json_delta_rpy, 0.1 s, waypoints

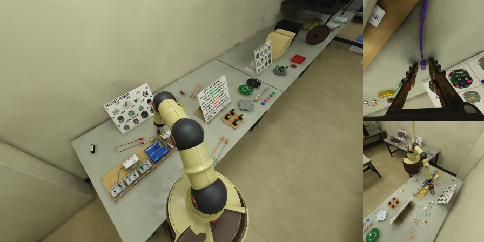R 744 -251 26, 54 -26 -80, 62 77 17, 31. Base. Camera 35 137 1084, 44 -42 -80, -69 -72 0

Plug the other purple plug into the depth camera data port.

{"arm": {"position": {"x": -0.2, "y": 0.7, "z": -1.3}, "rotation": {"roll": -0.3, "pitch": -0.6, "yaw": 0.0}, "grip": 0.00}, "base": {"forward": 0.0, "left": 0.5, "turn_left": 0.0}}
